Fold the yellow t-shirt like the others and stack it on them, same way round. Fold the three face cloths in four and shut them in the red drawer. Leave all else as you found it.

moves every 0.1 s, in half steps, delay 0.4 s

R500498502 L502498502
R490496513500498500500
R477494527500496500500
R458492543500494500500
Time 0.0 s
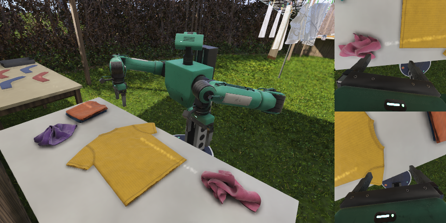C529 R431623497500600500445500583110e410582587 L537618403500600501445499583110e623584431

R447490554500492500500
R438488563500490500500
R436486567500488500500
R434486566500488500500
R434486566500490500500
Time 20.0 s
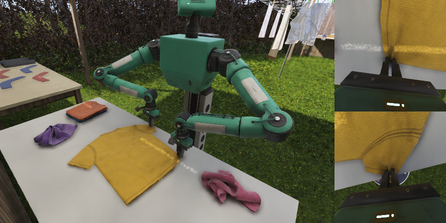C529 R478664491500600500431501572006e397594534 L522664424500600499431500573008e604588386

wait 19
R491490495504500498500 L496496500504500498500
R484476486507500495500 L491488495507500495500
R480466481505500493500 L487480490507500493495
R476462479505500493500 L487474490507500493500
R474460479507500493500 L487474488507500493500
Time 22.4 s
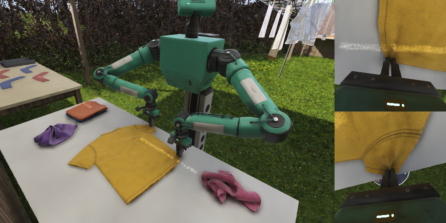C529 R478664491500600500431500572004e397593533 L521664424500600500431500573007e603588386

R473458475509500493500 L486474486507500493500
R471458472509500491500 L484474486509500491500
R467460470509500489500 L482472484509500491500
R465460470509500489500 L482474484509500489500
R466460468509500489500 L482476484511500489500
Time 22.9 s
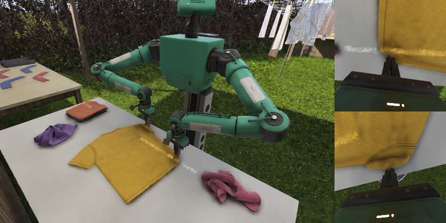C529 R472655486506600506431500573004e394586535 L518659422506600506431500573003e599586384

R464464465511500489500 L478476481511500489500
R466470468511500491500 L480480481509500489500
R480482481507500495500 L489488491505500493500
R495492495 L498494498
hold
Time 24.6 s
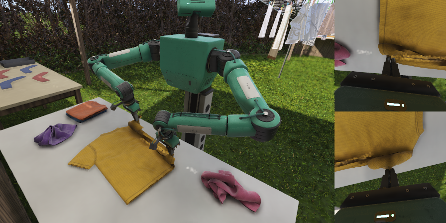C529 R458640472520596520431500573004e390575534 L510650414521596520431500573003e588583382

R462518463511500489500 L478508481509502489500
R464524465511500489500 L480510481511502489500
R466528468509500489500 L482514482511500489500
R466532468509500491500 L482516482509500489500e457506505
R466534468509500491500 L482518484507500491500e455506507
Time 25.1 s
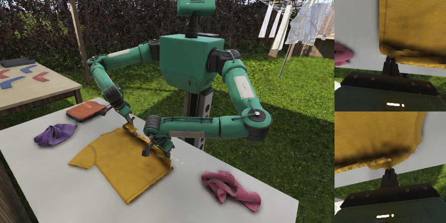C529 R449639463530591528431500573004e391575532 L504649409530591528431500573003e581583382

R467534470509500491500 L482516484509500491500
R471536472509500491500 L484518486509500491500
R473538475507500493500 L486520486507500491500
R475534477507500495500 L488518486507500493500
R478532481507500495500 L487518488507500493500
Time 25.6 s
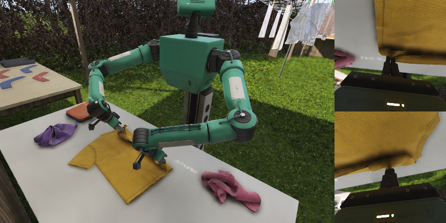C529 R438649453540584537432500573004e396581522 L498654403540584537432500573003e568586384

R480530481505500495500 L489516491505500495500
R484526484505500495500 L493514493503500494500
R491514491 L496506498
hold
hold
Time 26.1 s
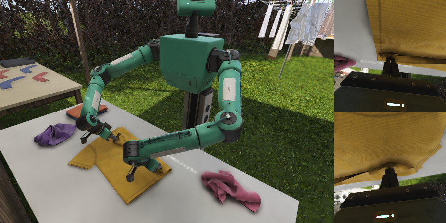C529 R432658447546578543432500573004e401586514 L495659400545578543432500573003e560589386

hold
hold
hold
L500500500
hold
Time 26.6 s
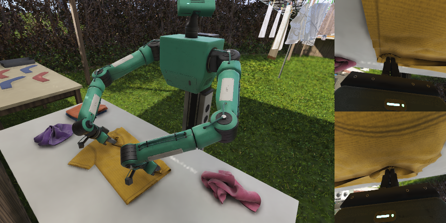C529 R430661445547577544432500573004e404588510 L494660399547577544432500573003e557590388

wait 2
R514478514498498504500 L511486505498500504500
R527456527493498507500 L521470511495500507500
R539436541489500511500e460462550 L528460519491498511500
R549428548486500512500 L531458528488498513500
R552424551486500514500 L535460530486500514500e558474483
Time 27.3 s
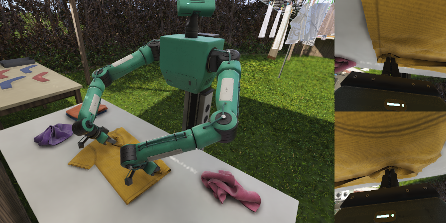C529 R431659446546577544431500573004e403587511 L494660399546578543432500573003e558590387

R554424551486500514500 L536464533486500514500
R554430553491500511500 L534472534491500511500
R554442553493500507500 L532482532493500507500
R549466548 L531494530
R543490542 L527504525
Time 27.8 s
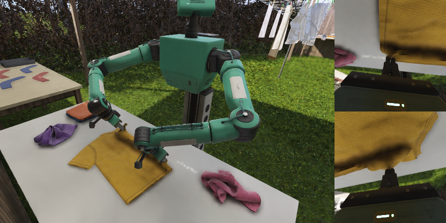C529 R442642457536587534431500572004e394578524 L502650405536586535431500573003e572585383

R531508530505500495500 L518510518504500497500
R516518516511500489500 L509512509511500491500
R498522498516500484500 L498512500516500484500
R482522484519500480500 L491510491519500478500
R469532472521500478500 L485512488521500476500
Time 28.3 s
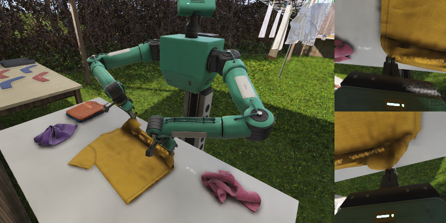C529 R455633469532590531431500572004e391573532 L510648413533589531431500573003e583583382

R462542465521500478500 L485514488521500478500e435504506
R458550461521500478500 L486518486521502478500e429494505
R457554458521500478500 L484520484521502478500e424498511
R458556461521500480500 L482520484519500480500e423502517
R460552463518500482500 L484518486516500482500e425500519
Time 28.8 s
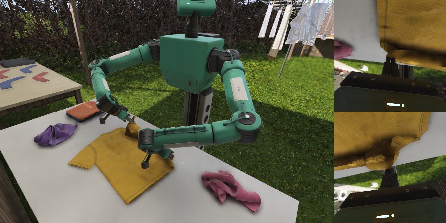C529 R451641465547576545431500572004e393580528 L508652411547575546431500572003e575587383

R466544468514498486500e554524424 L487516488516500484500e429504522
R473536475511498489500e551510426 L489512491512500487500e439506523
R484518484507500495500e534502450 L495506495505500493500e460504515
hold
L502498502
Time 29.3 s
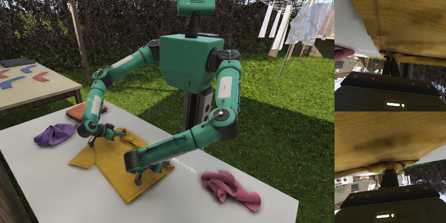C529 R439656454561555557431500573004e404591512 L503658406560555558431500573003e556586386

L500498502500500502500
hold
hold
hold
R502498502500500500518 L502498502500500500519
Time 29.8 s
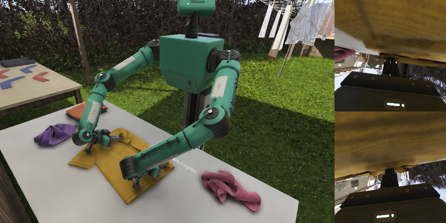C529 R436659451563550560431500573004e410592503 L502659405563550560431500572003e548586389

hold
hold
hold
hold
R500496502
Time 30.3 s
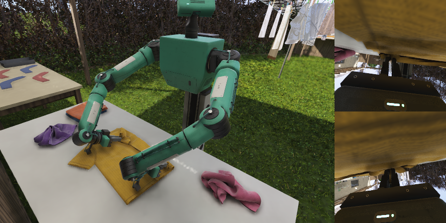C529 R436659451563550560431500573022e411592503 L502659405563550560431499572022e548587389

R498496500 L502496500e486494502
R495496495 L497496496500502500500e477488505
R491494491 L489496491e471490509
R482492484498500502500 L482494484498500500500e462488512
R471490474496500503515 L475490475496500502514e456482515
R466484468493500509500 L466482468493500509500e460478511
R462476463488500513500 L458474463488500515500
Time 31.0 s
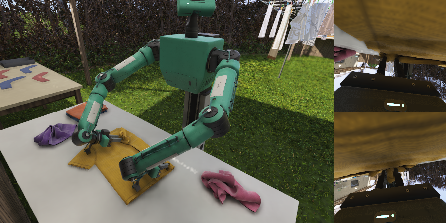C529 R435659450563550560431500573022e411591502 L502659404563550560431499573022e547585389

R458464461482500518500 L457464458484500518500
R455456458479500522500 L455456456479500520500
R453452458479500524500 L455452458477500523500
R457454458477500523500 L456454460477500523500e495450493
R460460463477500523500 L462460461479500524500
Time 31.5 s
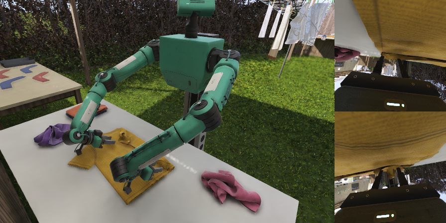C529 R427656442560556557431500573037e414588495 L493656396560556557432499573036e538579391

R467470470481500520500 L466470468481500520500
R480484483488500513500 L480484481486500512500
R495494495
hold
hold
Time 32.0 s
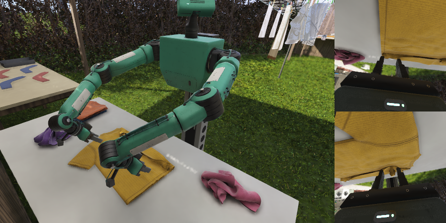C529 R415644430545578543431500573037e410575495 L480644384546578543432499573036e539566388

hold
hold
hold
R504498502 L503498504
hold
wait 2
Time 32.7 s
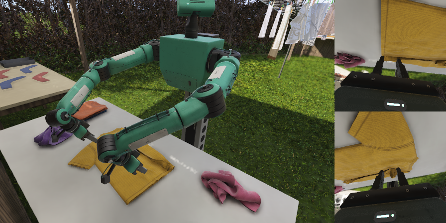C529 R412642428541583539431500573037e409572495 L478642382541582539432500573036e539564387

R512498514495500505510 L515500512495500505486
R525500527491500511500 L527504523491500511500
R534498536486500514500 L538506533486498514500
R541498541484500516500 L544508540482498518500e572474474
R545500546482500518500 L549510542479500522500
R547500546480500518500 L551510544479500522500
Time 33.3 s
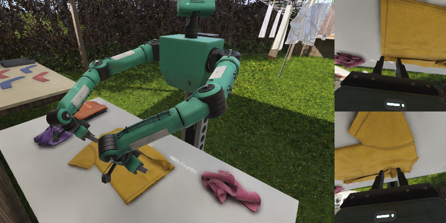C529 R413642429540584538431500573039e407572498 L479643383540584538432500573026e542563386

R549500546480500518500e474482549 L553510545481500522500
R549500546481500520500 L551510544481500522500
R549500546481500520500 L551512544479500520500
R547504546482500518500 L551514544479500520500
R543512543481500520500 L549518544484500518500e551498498
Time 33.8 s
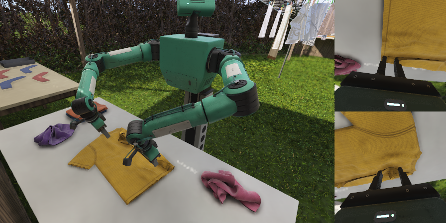C529 R424643440525594524431500573047e395567516 L491646393524594522431500573022e564556379

R538524537481500520500 L545524544488500515500
R525538525488500513500 L532536532491500509500
R512546514496500503500 L518546518495500505500
R505544507 L507544507
R502534502e505516493 L504534502
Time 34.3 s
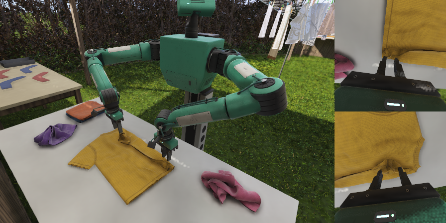C529 R437644452506600506431500573047e391563527 L505650405505600504431500573022e582554377

R502516502e503502492 L502518502
Re500500498
R500498502
hold
hold
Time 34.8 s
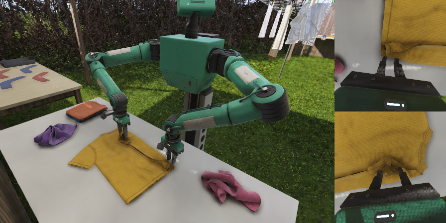C529 R440656455500600500431500573047e391568527 L510661410500600500431500573022e585560377

hold
hold
R500498500 L500498502
hold
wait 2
R500498502500500500460 L500498502500500500491
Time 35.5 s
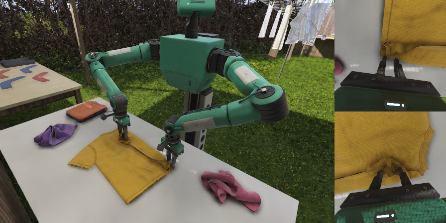C529 R440656455500600500431500573047e391568527 L510661410500600500431500573022e585560377

R500498502500500500460
R500500502498500502463
hold
R502498502500500500500
hold
hold
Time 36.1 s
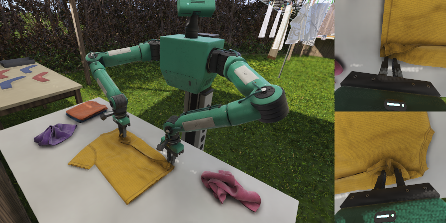C529 R440656455500600500431500573015e391568527 L510661410500600500431500573013e584560377

hold
hold
R498496500505500495500 L500500496
R494492497511500489500 L499502490
R491488493516500486500 L493500489
R487486488516500482500 L489498489
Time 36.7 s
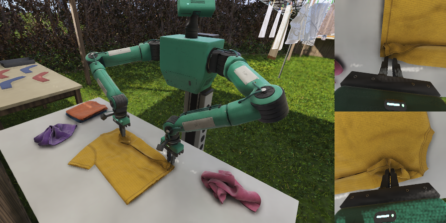C529 R440656455500600500431500573004e391568527 L510661410500600500431500573013e584560377

R484488486519500480500 L487498488
R484490486519500480500 L486498486
R484492484519500480500 L484498484498498500500e480494500
R482496482521500480500 L484498484
R480500481521500480500 L484498486500500500500
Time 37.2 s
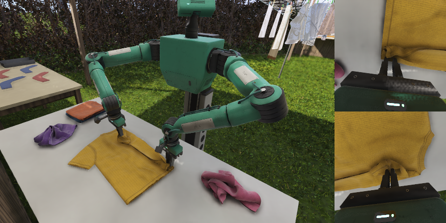C529 R437654453513598512431500573004e392568526 L508662407500600500431500573013e584560377

R480502483519500480500 L484498486
R482506484519500480500 L482498484
R482508484519500480500 L482500484
R482510484519500480500 L484500484
R484512484518500482500 L484500486
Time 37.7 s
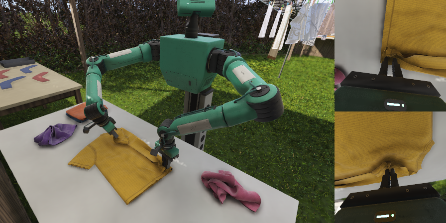C529 R432653447531590531431500572004e395572518 L503662402500600500431500572013e580559377

R486514486518500482500 L484498486
R485514488516500482500 L484498486
R487514490514500486500 L484498484
R489512491514500488500 L484498484
R493510493511500489500 L484496486
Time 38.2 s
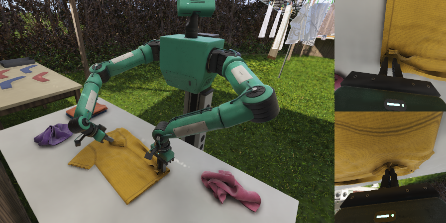C529 R427656442548575546431500572004e403579506 L498662397500600500431500572013e577560377

R494508497507500493500 L485496488e480498502
L491498493
R500502504
R500500504500500502500
hold
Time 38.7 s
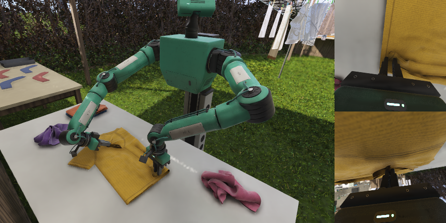C529 R424659439558561554431500573003e417588492 L493662393500600500431500572013e574561378

hold
hold
L502496504
L505496509
L510496513
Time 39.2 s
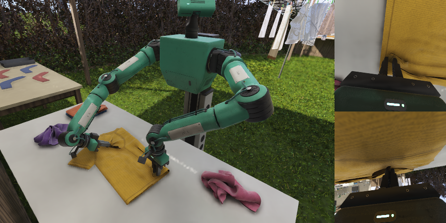C529 R424660439559560555431500573003e420589490 L493662392500600500431500572013e573560378

L514498516
L516498516
L516498518500502498500
L516498518
L516498518500500500500
L518498518
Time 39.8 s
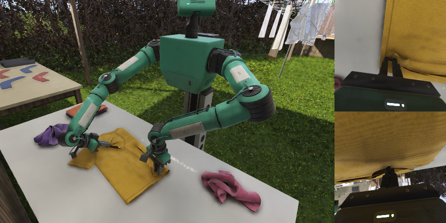C529 R423660439559560555431500573003e420589490 L495661394500600500431500572013e574560378

L518500516
L516500516
L514498516
L512498516e500496500
L510498513
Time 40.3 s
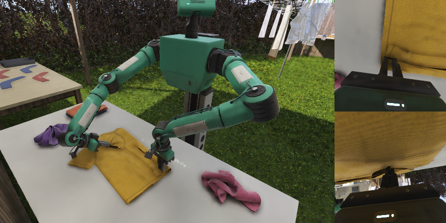C529 R423660439559560555431500573003e420589490 L499661398500600500431500573013e578560377

L505498509
hold
hold
hold
L496482503
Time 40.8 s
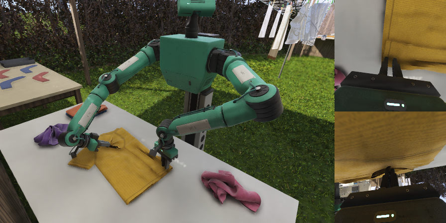C529 R424660439558560555431500573003e421589490 L503661402500600500431500573013e580559377

L487466506
L466466514
L447478526500500500537
R500502504 L435490534e431504506
L433496536e424502509
L433498536
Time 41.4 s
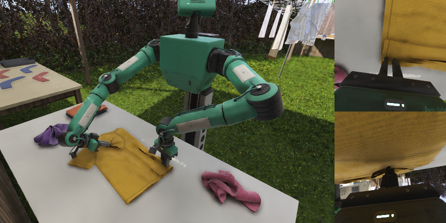C529 R424660439558560555431500573003e421589490 L501657403500600500431500573013e578557377

L435500536
L439510535
L446518532
L465526524
L486528514
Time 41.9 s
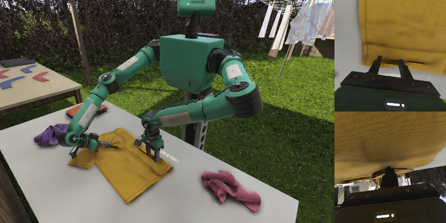C529 R423660439559560555431500573003e420589490 L485655411500600500431500573050e562558379

L503516510e489508505
L511504509
L515498512
L516498516
L516498516
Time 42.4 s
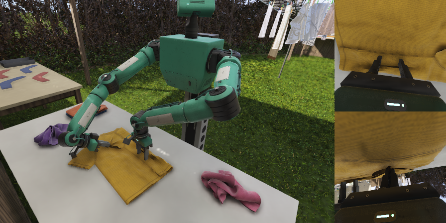C529 R423660439559560555431500573003e420589490 L473661418501600500431500573050e549564383

L516500516
L514500516
L514498516
L514498514
L515498512
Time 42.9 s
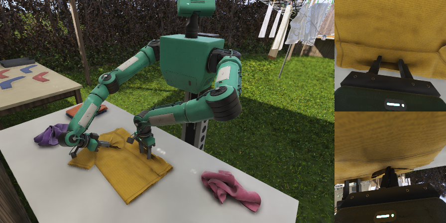C529 R423660439559560555431500573003e420589490 L477661421500600500431500573050e550564383

L513498512
L509500511
L505500507
hold
hold
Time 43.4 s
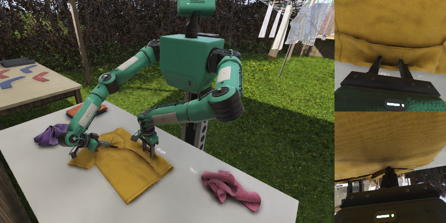C529 R423660439559560555431500573003e421589490 L481661425500600500431500573050e552564382

hold
hold
R502498504500500500500
hold
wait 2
R502496504500500500500
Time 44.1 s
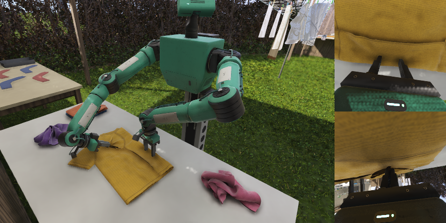C529 R423660439559560555431500573003e421589490 L482662426500600500431500573050e552564382

hold
hold
hold
R502498504500500502515 L502492502
L502486502
L500484502
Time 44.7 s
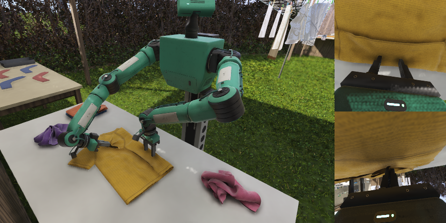C529 R424660439559559555431501573003e421589489 L482662426500600500431500573050e552564382

R502496502 L500484502
R491490493495500507500 L500476500500506500500
R482482484492502515500 L500466498500514500500
R476474483493508521500 L499458494500522500500
R478470483495514526500 L499460488498526500500
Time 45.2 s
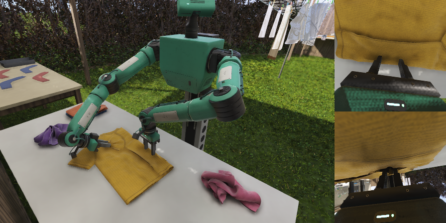C529 R423660439559559555431500573018e421589490 L482659426500600500431500573050e553563382

R478466481493516527500 L495468475498526502500
R478466481492518529500 L492478465500528500500e508482497
R476472481494520530500 L491486455500530500500e508484497
R476478481495522528513 L492490453500530500481
R478484481497524524500 L492492451500530500500
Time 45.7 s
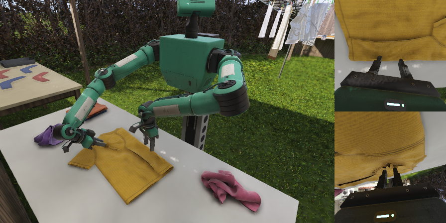C529 R418654434551572548438492578018e416583492 L481650424500600499445500584050e555557381

R480488481497526522500 L492490451500530500500
R482494484498528520500 L492490453500530500500
R480496483498530520500 L492490453498530500500
R478494483497530522500 L492492453498528500500
R480492483499528522500 L490492450500528500500e498498500
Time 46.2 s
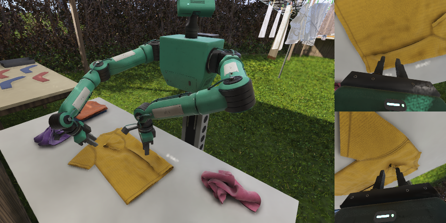C529 R411648428539585535458482589031e408573496 L478647410500600500471500596031e558554380

R480494483500528520500 L492492451500530500500e498498500
R480494483498528520500 L492494453498530500500e498502500
R480494483497528522500 L491496455498530500500e496506500
R478494483497528522500 L489498456500530500500e492506501
R480498483496530518500 L489502456500530500500
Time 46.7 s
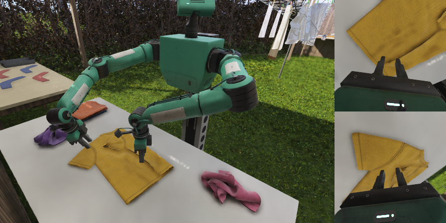C529 R405647423529592525489478597031e407569498 L475645397500600500499500600031e560553379

R482502484496530516500 L489504458498530500500
R480506485494532515500 L489504460498528500500
R480508483494532513500 L489506460500528500500
R480508485495532511500 L491506461500530502500
R482510484492532513500 L491506459500530502500
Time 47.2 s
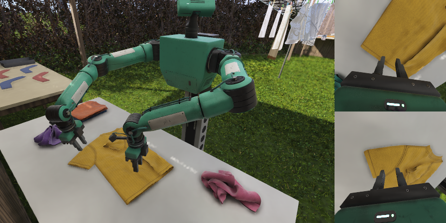C529 R399647418518597516520481596031e406566497 L473645384500600500528500596031e559553380

R482510486492532513500 L491504459498530500500
R482508486495532511500 L489504460498528500500
R482508486495530511500 L488506464500526500500e473512509
R483508488495526511500 L492506469500524500500
R487506492495520509500 L495502475498520500500
